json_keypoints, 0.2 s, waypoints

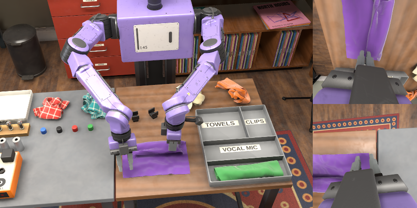R 688 -161 52, 35 2 -94, 13 -99 3, 28. L 630 18 75, 1 -5 -100, -99 12 -1, 7. Base. Camera 1461 -80 1177, -69 4 -72, 8 100 -2
{"right": {"points": [645.7, -164.2, 164.4, 684.9, -137.7, 51.6, 691.3, -185.2, 52.9]}, "left": {"points": [628.8, 23.0, 194.6, 616.2, 19.2, 74.6, 643.4, 15.9, 74.9]}, "base": [0.0, 0.0, 0.000]}

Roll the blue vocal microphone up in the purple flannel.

{"right": {"points": [648.6, -164.4, 166.5, 680.2, -136.8, 51.6, 693.6, -182.8, 54.2]}, "left": {"points": [634.9, 35.5, 193.5, 620.9, 25.3, 73.7, 652.1, 22.2, 74.4]}, "base": [0.1, 0.0, 0.000]}
